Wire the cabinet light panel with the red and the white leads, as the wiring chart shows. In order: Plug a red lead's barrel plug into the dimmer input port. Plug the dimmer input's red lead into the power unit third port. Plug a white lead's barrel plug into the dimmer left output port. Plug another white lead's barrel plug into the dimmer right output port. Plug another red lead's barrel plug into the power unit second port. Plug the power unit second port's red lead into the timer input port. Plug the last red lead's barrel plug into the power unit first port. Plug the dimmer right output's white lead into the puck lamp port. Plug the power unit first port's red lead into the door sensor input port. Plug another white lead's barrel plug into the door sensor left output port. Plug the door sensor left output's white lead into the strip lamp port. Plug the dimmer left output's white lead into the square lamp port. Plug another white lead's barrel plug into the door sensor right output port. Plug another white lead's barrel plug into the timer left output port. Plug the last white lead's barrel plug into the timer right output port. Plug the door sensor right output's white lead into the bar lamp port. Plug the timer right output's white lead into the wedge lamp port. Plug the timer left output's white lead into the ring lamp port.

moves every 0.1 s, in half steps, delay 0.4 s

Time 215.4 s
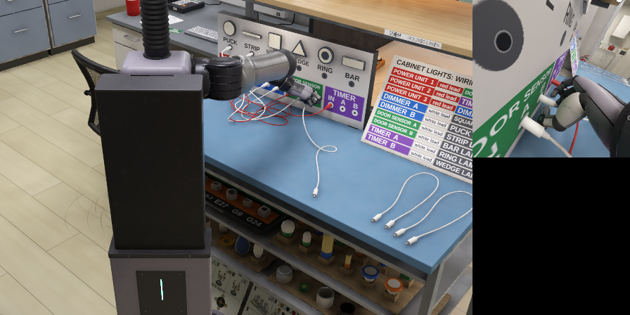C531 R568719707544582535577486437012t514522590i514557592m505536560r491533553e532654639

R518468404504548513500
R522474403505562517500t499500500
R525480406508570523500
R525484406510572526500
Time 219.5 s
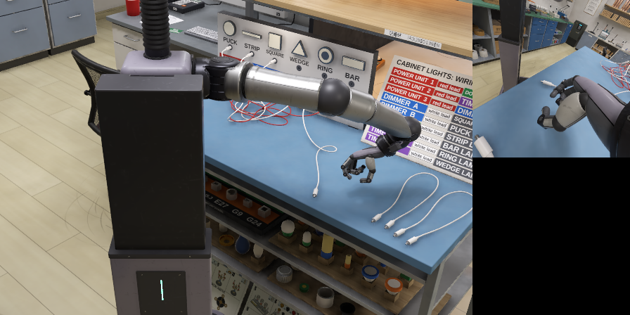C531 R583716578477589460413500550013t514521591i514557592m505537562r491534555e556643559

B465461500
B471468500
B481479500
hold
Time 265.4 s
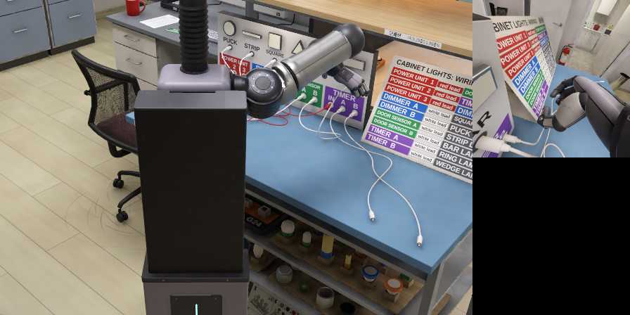C531 R600689661545583532557500418013t514522590i514557592m505537562r492534555e571622600

R539520363498578504500e519500447
R538522361498578504500e516496447
R538524361498578504500e510488452
R536526360498576504500e504478463
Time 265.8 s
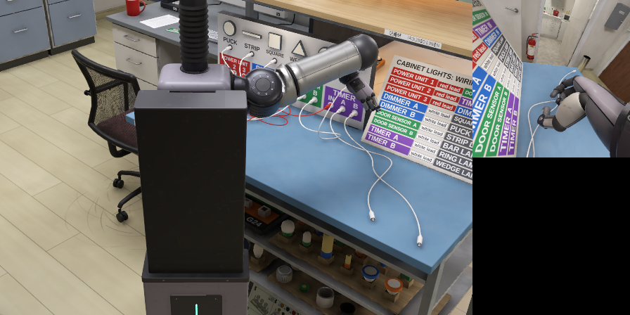C531 R607691638552585510518501402013t514522590i514557592m505537562r492534555e577626589

R536528360500576503500e498470477
R535528361501578501500e495472488
R532530361501578501500e495480494
R529532361503578503500e499496499
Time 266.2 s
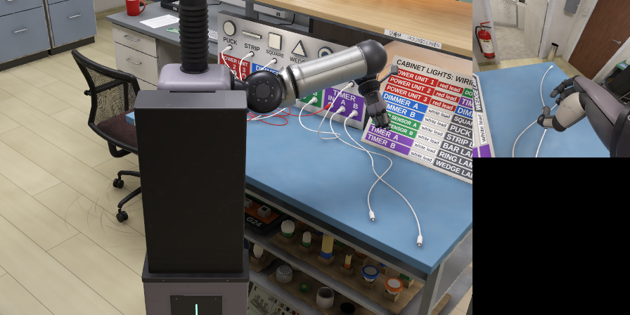C531 R613695615549586488476500403013t514522590i514557592m505537562r492534555e580626580

R526536361503576503500e504512502
R524540361503576500500e510530493
R517546359503574500500
R511550359503574500500
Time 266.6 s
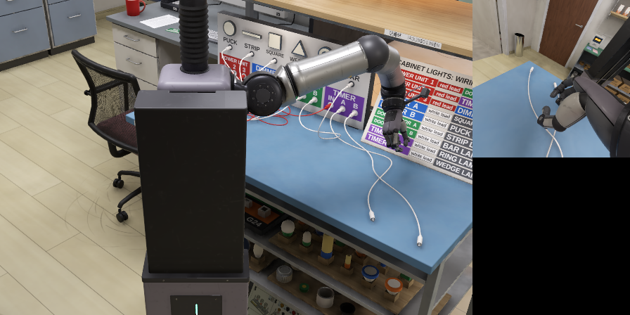C531 R619700592538587469437500422013t514522590i514557592m505537562r492534555e580621577

R499554367503568500500
R490552381503560500500
R480548404501542499500
R475542425501524499500
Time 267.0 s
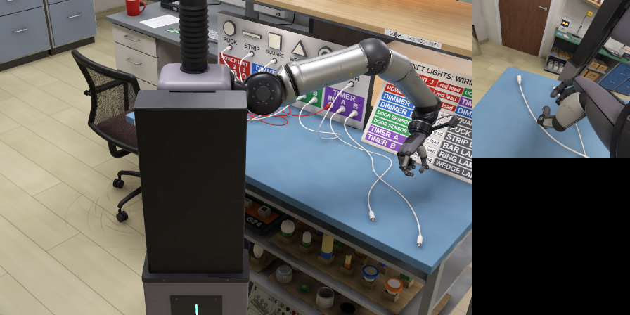C531 R623707569520588457410500456013t514522590i514557592m505537562r492534555e581625576

R475532450
R480522467
hold
R493504493
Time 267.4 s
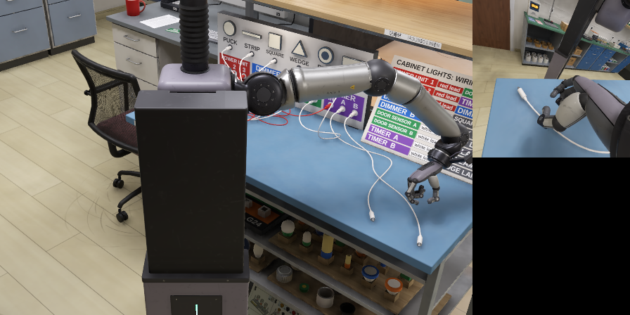C531 R622716548504589455400500490013t514522590i514557592m505537562r492534555e584635569

hold
hold
hold
hold
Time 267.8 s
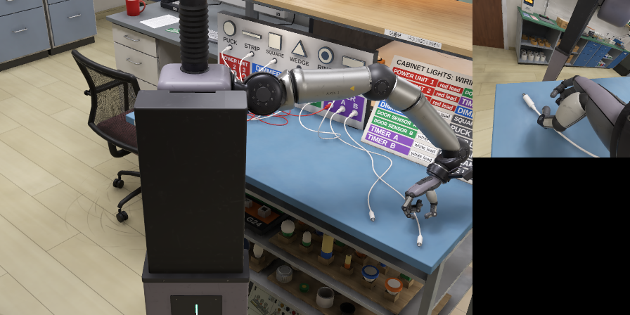C531 R619721541503589455400500494013t514522590i514557592m505537562r492534555e584636568

hold
R497498503
R498498504
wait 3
R498506489500504500500
R498516477500508500500
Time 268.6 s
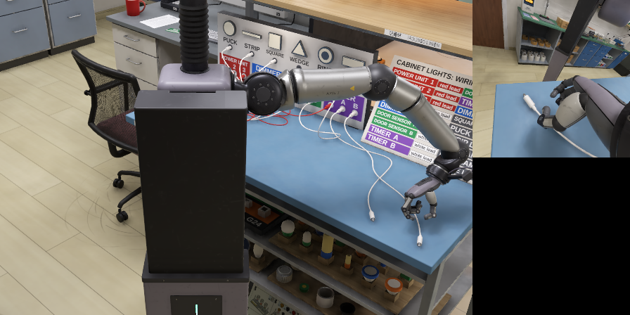C531 R618721541503589455400500494013t514522590i514557592m505537562r492534555e584636568

R498522474497508500500
R498518483
R497508491
hold
